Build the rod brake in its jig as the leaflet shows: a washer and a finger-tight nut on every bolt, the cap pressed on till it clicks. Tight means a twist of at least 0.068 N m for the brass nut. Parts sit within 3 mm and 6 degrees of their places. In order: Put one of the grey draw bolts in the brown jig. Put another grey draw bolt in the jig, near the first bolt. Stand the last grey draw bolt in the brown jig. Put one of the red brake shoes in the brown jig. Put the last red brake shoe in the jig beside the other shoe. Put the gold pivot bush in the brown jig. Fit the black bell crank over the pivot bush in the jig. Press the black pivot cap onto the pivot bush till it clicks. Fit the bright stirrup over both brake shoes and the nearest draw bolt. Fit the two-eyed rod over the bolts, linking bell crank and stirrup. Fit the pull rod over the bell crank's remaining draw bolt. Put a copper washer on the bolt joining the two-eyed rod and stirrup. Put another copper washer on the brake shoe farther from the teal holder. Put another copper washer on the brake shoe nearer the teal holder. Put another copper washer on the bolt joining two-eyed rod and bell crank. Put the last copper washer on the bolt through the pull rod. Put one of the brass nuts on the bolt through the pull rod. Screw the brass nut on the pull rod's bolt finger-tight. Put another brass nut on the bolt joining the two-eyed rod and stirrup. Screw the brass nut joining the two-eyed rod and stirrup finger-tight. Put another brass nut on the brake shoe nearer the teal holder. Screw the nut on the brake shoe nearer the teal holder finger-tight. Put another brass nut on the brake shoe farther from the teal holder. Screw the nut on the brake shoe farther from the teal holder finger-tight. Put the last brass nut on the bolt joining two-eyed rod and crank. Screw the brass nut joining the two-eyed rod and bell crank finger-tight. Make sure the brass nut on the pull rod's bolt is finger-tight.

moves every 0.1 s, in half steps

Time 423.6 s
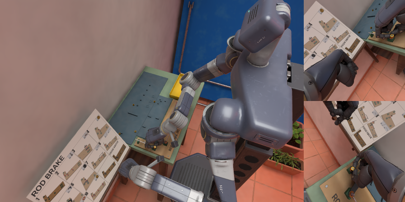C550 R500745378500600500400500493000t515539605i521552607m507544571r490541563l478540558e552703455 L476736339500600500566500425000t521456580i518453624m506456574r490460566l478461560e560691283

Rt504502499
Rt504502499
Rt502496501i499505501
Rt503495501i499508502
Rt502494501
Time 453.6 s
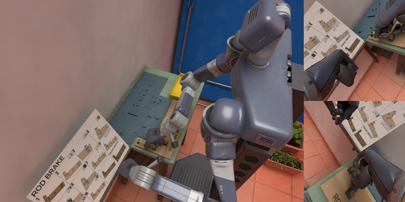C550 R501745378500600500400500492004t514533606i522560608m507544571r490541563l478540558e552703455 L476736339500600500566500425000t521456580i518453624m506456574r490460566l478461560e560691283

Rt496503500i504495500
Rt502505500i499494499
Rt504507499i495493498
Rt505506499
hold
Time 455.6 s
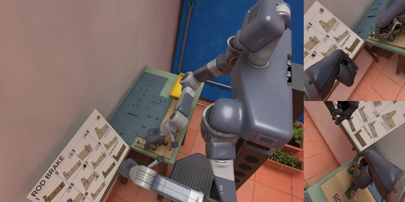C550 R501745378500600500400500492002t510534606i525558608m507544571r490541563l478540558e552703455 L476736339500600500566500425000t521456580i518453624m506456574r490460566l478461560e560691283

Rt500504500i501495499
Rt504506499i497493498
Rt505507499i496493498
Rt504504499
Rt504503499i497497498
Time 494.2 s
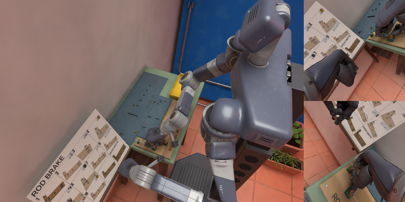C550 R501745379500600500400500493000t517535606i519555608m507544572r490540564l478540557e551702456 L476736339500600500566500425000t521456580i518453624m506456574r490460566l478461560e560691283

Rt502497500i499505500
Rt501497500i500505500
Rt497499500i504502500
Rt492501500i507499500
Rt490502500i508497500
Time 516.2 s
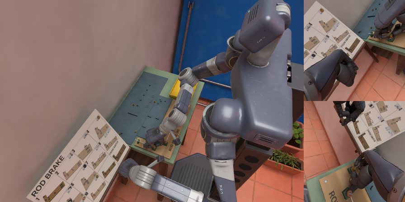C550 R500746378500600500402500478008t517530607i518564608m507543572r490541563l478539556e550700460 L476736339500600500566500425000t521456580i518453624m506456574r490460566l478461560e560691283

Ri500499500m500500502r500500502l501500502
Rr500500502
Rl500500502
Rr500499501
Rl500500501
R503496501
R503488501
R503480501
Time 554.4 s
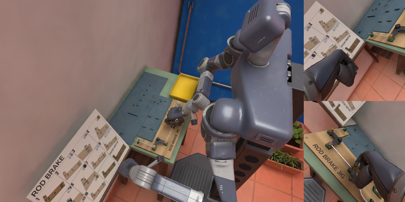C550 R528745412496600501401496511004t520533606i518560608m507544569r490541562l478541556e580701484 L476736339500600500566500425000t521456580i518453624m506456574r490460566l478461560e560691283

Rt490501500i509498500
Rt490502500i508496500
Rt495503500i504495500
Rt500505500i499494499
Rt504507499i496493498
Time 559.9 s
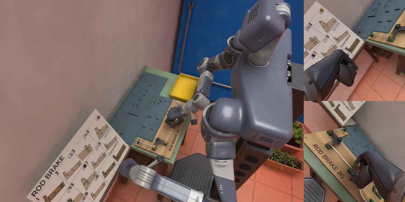C550 R528745412496600501401496511000t518535606i519556608m507544569r490541562l478541556e580701484 L476736339500600500566500425000t521456580i518453624m506456574r490460566l478461560e560691283

Rt502498499i499505499
Rt500498499i501504499
Rt495499500i505502500
Rt490501500i508498500
Rt489502500i508496500
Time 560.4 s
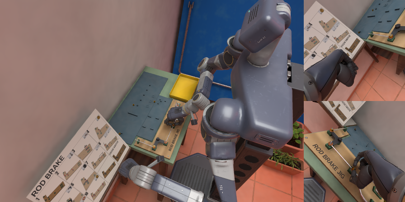C550 R528745412496600501401496511004t515533606i523560608m507544569r490541562l478541556e580701484 L476736339500600500566500425000t521456580i518453624m506456574r490460566l478461560e560691283

Rt493503500i504496500
Rt500504499i500495499
Rt504506499i497493498
Rt505507499i496493498
Rt505504500
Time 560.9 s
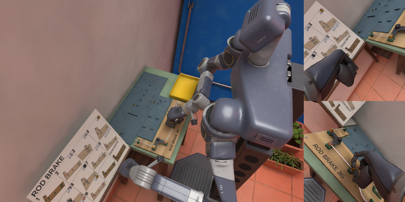C550 R528745412496600501401496511000t510537606i526553607m507544569r490541562l478541556e580701484 L476735339500600500566500425000t521456580i518453624m506456574r490460566l478461560e560691283

Rt505504499
Rt506504498i497497498
Rt506504497i496497497
Rt506504497i495497497
Rt506504497
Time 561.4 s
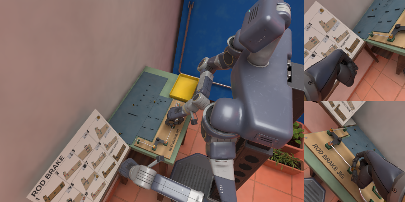C550 R528745412496600501401496511000t514535607i522555608m507544569r490541562l478541556e580701484 L476736339500600500566500425000t521456580i518453624m506456574r490460566l478461560e560691283

Rt505505497i497496497
Rt505505498
Ri500495498
Rt502499500i500502500
Rt502498499i500505500
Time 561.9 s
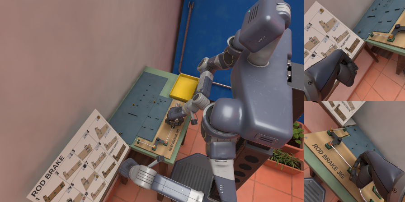C550 R528745413496600501401496511000t519535606i519556608m507544569r490541562l478541556e580701484 L476735339500600500566500425000t521456580i518453624m506456574r490460566l478461560e560691283

Rt500498499
Rt496499500i502503500
Rt492500500i507499500
Rt489501500i509497500
Rt492502500i506496500
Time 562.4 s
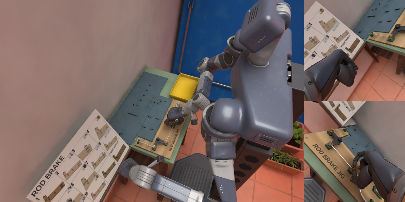C550 R528745412496600501401496511004t514533606i523560608m507544569r490541562l478541556e580701484 L476736339500600500566500425000t521456580i518453624m506456574r490460566l478461560e560691283

Rt497503500i502495499
Rt502506499i497493498
Rt505507499i496493498
Rt505505499
Rt505504499
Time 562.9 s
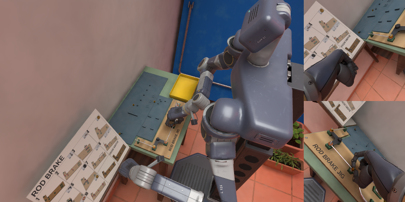C550 R528745412496600501401496511000t510537606i526553608m507545569r490541562l478541556e580701484 L476735339500600500566500425000t521456580i518453624m506456574r490460566l478461560e560691283

Rt505504498i497496498
Rt505504498
Rt506504497i496497497
Rt507504497i496497497
Ri496496497
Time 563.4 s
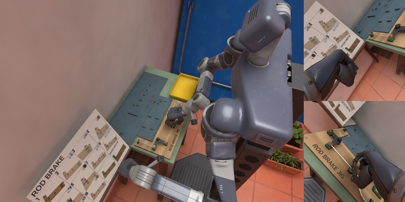C550 R528745412496600501401496511000t515535606i522555608m507545569r490541562l478541556e580701484 L476736339500600500566500425000t521456580i518453624m506456574r490460566l478461560e560691283

Rt505505497
Rt504505498i499495498
Rt502500500i499501500
Rt502498500i499504500
Ri500505499
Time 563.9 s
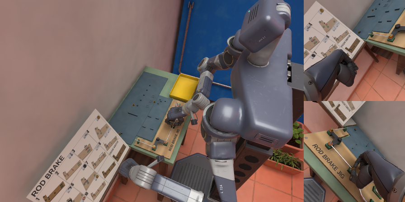C550 R528745412496600501401496511002t519534606i518557608m507545569r490541562l478541556e580701484 L476735339500600500566500425000t521456580i518453624m506456574r490460566l478461560e560691283

Rt498498499i501503499
Rt494500500i506501500
Rt490501500i508498500
R503500501t490502500i508497500
Rt495503500i504495500
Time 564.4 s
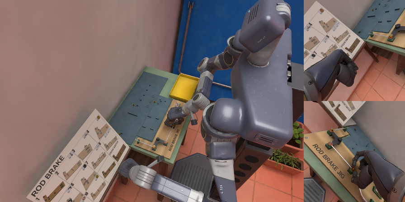C550 R528745412496600501401496511003t511534606i526558608m507545569r490541562l478541556e580701484 L476736339500600500566500425000t521456580i518453624m506456574r490460566l478461560e560691283

Rt500505499i499494499
Rt504507499i496493498
Rt506505499i496494498
hold
Ri497496498
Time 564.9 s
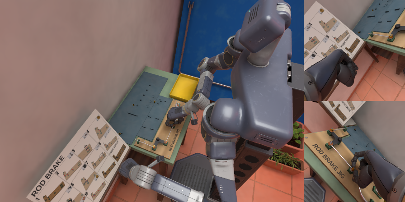C550 R528745412496600501401496511000t511537607i525554608m507544569r490541562l478541556e580701484 L476735339500600500566500425000t521456580i518453624m506456574r490460566l478461560e560691283

Rt505504498
Rt505504497i496496497
Rt506504497i496496497
Rt506504497i496496497
Rt505505497
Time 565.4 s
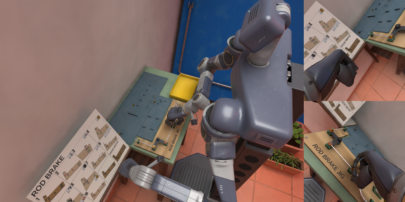C550 R528745412496600501401496511000t515535606i521555608m507544569r490541562l478541556e580701484 L476736339500600500566500425000t521456580i518453624m506456574r490460566l478461560e560691283

Rt505505497
Rt502500500i499500500
Rt502499500i499502500
Rt501498500i499505500
Rt500498499
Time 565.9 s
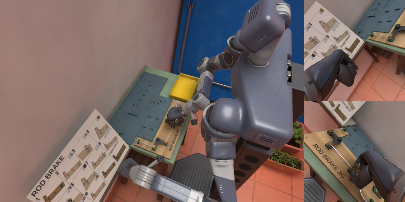C550 R528745412496600501401496511002t519534606i518557608m507545569r490541562l478541556e580701484 L476735339500600500566500425000t521456580i518453624m506456574r490460566l478461560e560691283

Rt496499499i504502499
Rt491500500i508499500
Rt489502501i509497500
Rt492503500i505496500
Rt498504500i501495499
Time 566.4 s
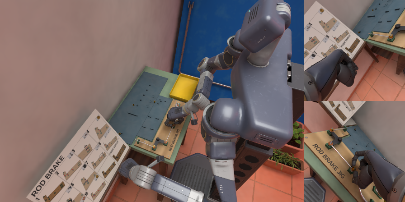C550 R528746412496600501401496511002t509534606i527558608m507545569r490541562l478541556e580701484 L476736339500600500566500425000t521456580i518453624m506456574r490460566l478461560e560691283

Rt503506499i497493498
Rt505507499i496493498
Rt505504499
Ri497496498
Rt506504498
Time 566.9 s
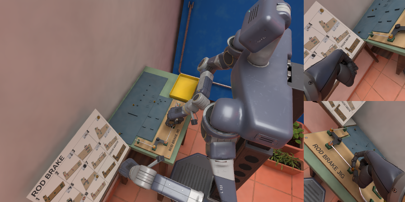C550 R528745412496600501401496511000t511537607i525554608m507545569r490541562l478541556e580701484 L476735339500600500566500425000t521456580i518453624m506456574r490460566l478461560e560691283

Rt506504497i497496497
Rt506504497i496496497
Rt506504497i496496497
Rt505505497i496496497
Rt505505497
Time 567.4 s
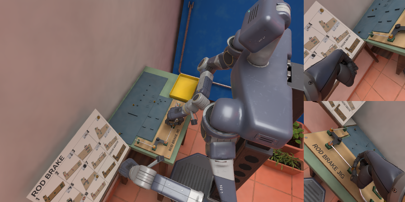C550 R528745412496600501401496511000t516535606i521555608m507545569r490541562l478541556e580701484 L476736339500600500566500425000t521456580i518453624m506456574r490460566l478461560e560691283

hold
Rt503499500i500501500
Rt502498500i500504500
Ri499505500
Rt497499499i502503499
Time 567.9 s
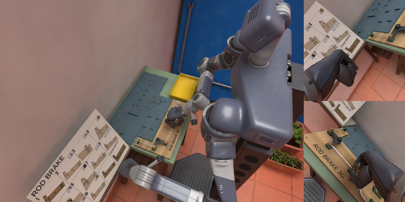C550 R528746412496600501401496511003t520533606i519558608m507545569r490541562l478541556e580701484 L476735339500600500566500425000t521456580i518453624m506456574r490460566l478461560e560691283

Rt492500500i506500500
Rt489501500i509497500
Rt490502500
Rt496503500i503495500
Rt502505499i499494499
